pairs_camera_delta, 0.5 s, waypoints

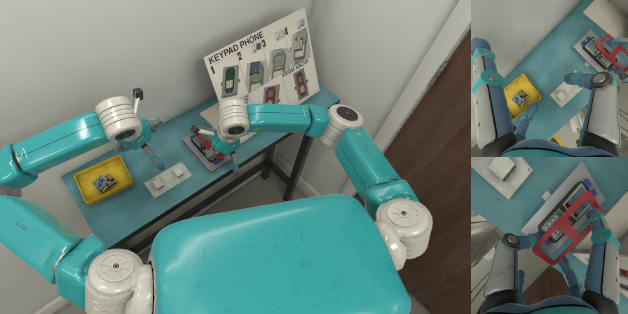R -44 -14 987, -19 38 90, 79 -49 37, 42, tips 0 -27 122, 75 0 121, 0 28 123, -75 0 121. L -247 -48 855, -8 13 99, 80 -59 14, 60, tips 0 37 118, 96 0 109, 0 -36 117, -95 0 110. Base. Camera 855, 4 -58 -82

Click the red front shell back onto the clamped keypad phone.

R: position x=-22 y=-3 z=+20 rotation rx=-2.7 ry=+1.1 rz=-0.9 grip=-15 thumb thumb_x=+0 thumb_y=+17 thumb_z=-8 index index_x=+0 index_y=+0 index_z=+0 middle middle_x=+0 middle_y=-25 middle_z=-10 ring ring_x=+0 ring_y=+0 ring_z=+0 | L: position x=+0 y=+0 z=+0 rotation rx=-0.1 ry=+0.0 rz=+0.0 grip=+1 thumb thumb_x=+0 thumb_y=-1 thumb_z=-1 index index_x=+0 index_y=+0 index_z=+0 middle middle_x=+0 middle_y=+0 middle_z=+0 ring ring_x=-1 ring_y=+0 ring_z=-1 | base forward=+0 left=+0 turn_left=+0.0
